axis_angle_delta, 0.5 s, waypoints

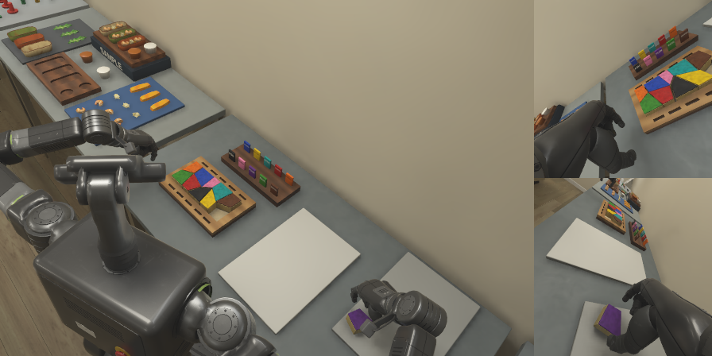R 285 -450 73, 0 0 -100, 65 76 0, 42, tips 15 7 124, 15 85 125, 6 43 74, -10 41 65, -22 39 60. L 391 298 114, 0 0 -100, -98 18 0, 28, tips 15 -17 124, 15 -76 125, 7 -44 74, -10 -40 66, -22 -39 59. Base. Camera -225 -393 986, 63 28 -73, 47 -88 6

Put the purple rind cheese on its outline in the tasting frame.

right position: 0.1 0.0 -2.6; rotation: 0.04 -0.22 -0.98 0.5; gripper: 3.6; thumb: 0.0 0.5 0.0; index: 0.0 -0.3 0.0; middle: 0.0 0.1 0.0; ring: 0.0 0.0 0.0; little: 0.1 0.0 -0.1
left position: 0.0 0.0 0.0; gripper: 2.8; thumb: 0.0 0.0 0.0; middle: 0.0 0.0 0.0; ring: 0.0 0.0 0.0; little: 0.1 0.0 0.0
base: 0.0 0.0 0.0
